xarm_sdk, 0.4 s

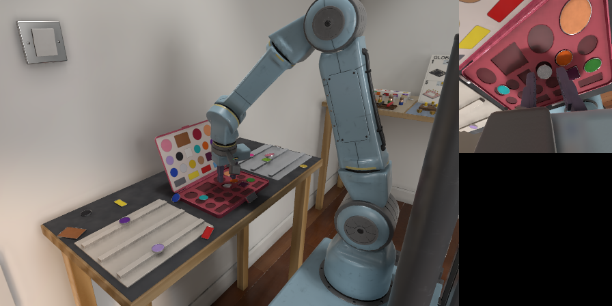R 447 35 39, 14 -6 -99, -34 -94 0, 31. Camera -72 631 441, 59 -71 -38, -77 -63 -1
arm.set_servo_cartesian([446.8, 35.2, 39.1, 179.8, -8.9, -19.6])
arm.set_gripper_position(368)

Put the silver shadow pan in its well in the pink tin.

arm.set_servo_cartesian([446.0, 35.8, 22.8, 179.8, -8.3, -19.6])
